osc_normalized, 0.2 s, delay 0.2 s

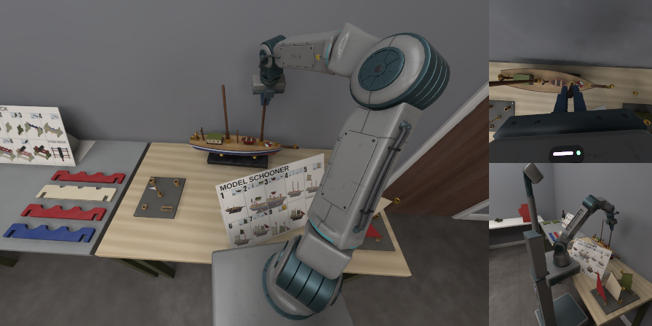R 649 -26 366, 34 -2 -94, -6 -100 0, 10. Base. Head -7 51. Camera -1 140 801, 62 -8 -78, -13 -99 0

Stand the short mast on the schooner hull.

[-0.004, 0.002, -0.004, 0.000, 0.000, 0.000, 1.00, 0.000, 0.000, 0.000, 0.000, 0.000]
